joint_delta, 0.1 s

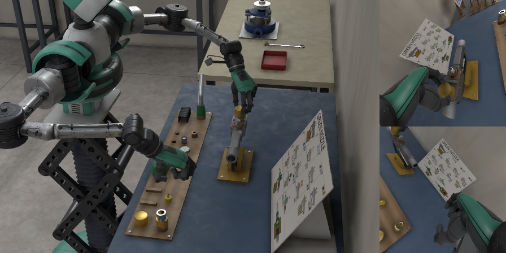R joints 94 101 -93 114 98 -53 -15, 412 -409 1044, 0 -1 -100, 90 43 0, 27, tips 16 17 107, 16 76 107, 6 44 74, -10 40 66, -21 39 60. L joints 77 53 -83 97 88 -48 -10, 526 131 983, 0 -3 -100, -63 78 -2, 32, tips 18 -24 124, 23 -73 125, 5 -70 125, -10 -41 58, -21 -40 52. Torso joints 328. Base. Camera 731 -1568 1969, -19 83 -53, 98 21 -3

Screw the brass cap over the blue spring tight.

R500501500501500500500501t499500500i500500500m500500500r500500500l500500500 L500501501500503498495485t493472490i498518495m502512495r500500499l500500500 B500500500
